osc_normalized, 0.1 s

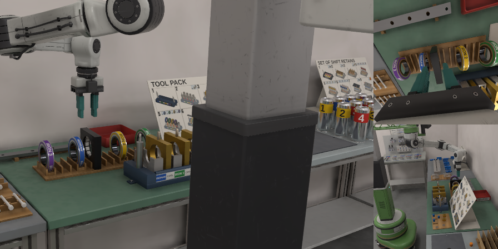R 783 -87 176, 0 0 -100, -4 -100 0, 36. Base. Camera -713 606 584, 78 -57 -26, -58 -81 5

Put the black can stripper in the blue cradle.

[0.003, 0.000, -0.007, 0.000, 0.000, 0.000, 0.24, 0.000, 0.000, 0.000]
